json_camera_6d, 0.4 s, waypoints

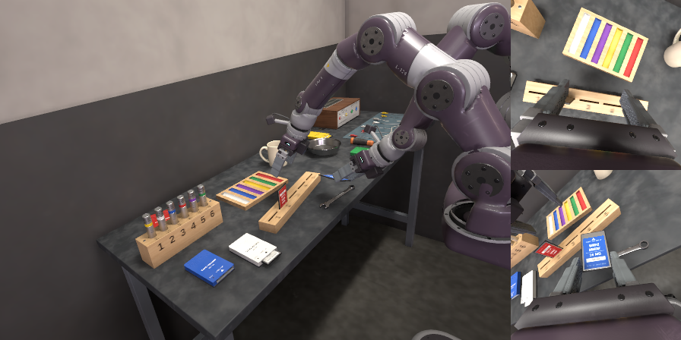R 270 19 933, -51 44 73, 81 -2 58, 53. L 87 -15 983, -28 75 60, 51 -41 75, 94. Base. Camera 531, -12 -90 -41
{"right": {"position": [0.270, 0.019, 0.933], "rotation": [-0.274, -0.895, 0.351, 0.814, -0.021, 0.581], "gripper": 0.053}, "left": {"position": [0.087, -0.015, 0.983], "rotation": [-0.813, -0.515, 0.271, 0.512, -0.412, 0.754], "gripper": 0.094}, "base": [0.000, 0.000, 0.000]}

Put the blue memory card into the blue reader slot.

{"right": {"position": [0.286, 0.045, 0.932], "rotation": [-0.559, -0.826, 0.069, 0.644, -0.381, 0.663], "gripper": 0.043}, "left": {"position": [0.141, -0.030, 1.021], "rotation": [-0.756, -0.486, 0.439, 0.636, -0.390, 0.665], "gripper": 0.094}, "base": [0.000, 0.000, 0.000]}
